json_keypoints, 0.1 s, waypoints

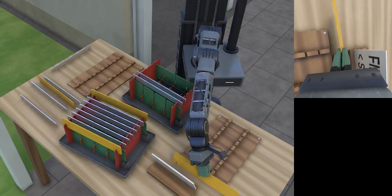R 779 -106 862, 54 18 -83, 72 -60 34, 3. Base. Camera 1446 -340 1952, -70 1 -71, 1 100 0
{"arm": {"points": [714.8, -126.9, 961.1, 770.8, -98.8, 858.1, 787.3, -112.5, 865.9]}, "base": [0.0, 0.0, 0.000]}

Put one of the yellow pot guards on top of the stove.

{"arm": {"points": [669.7, -152.5, 1020.3, 725.9, -124.9, 917.4, 740.3, -137.0, 924.0]}, "base": [0.6, 0.0, -0.001]}
